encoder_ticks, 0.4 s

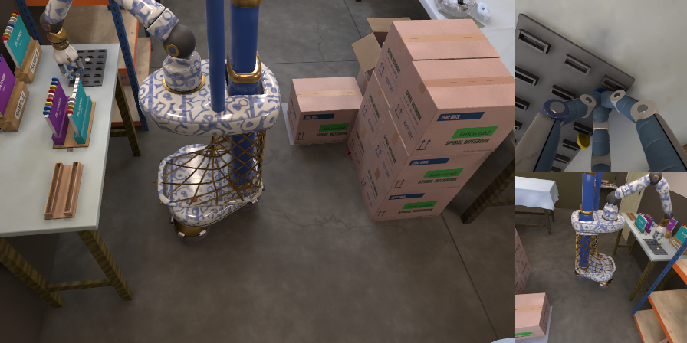R joints 25 47 5 96 -6 38 -18, 515 -184 789, -1 0 -100, 100 0 -1, 0, tips 0 -6 147, 5 3 147, -5 3 147. Torso joints 513. Base. Camera -21 1178 1915, -12 -58 -80, -99 12 6
2337,2583,2102,3142,1978,2476,1849,0,0,-6,147,5,3,147,-5,3,147,513,0,0,2048

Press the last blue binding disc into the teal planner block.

2326,2605,2102,3100,1980,2498,1856,51,0,26,121,-32,-18,107,33,-19,107,513,0,0,2048
